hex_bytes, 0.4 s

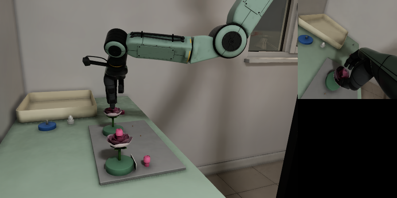R -138 244 835, 1 100 2, -18 -2 98, 44, tips 19 25 149, 31 88 150, 8 88 150, -14 49 79. Camera 387, 1 26 96, 100 -2 0

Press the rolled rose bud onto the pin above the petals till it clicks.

7E77DB78F800800800AB380283F8008007CC8008007CC801800800800
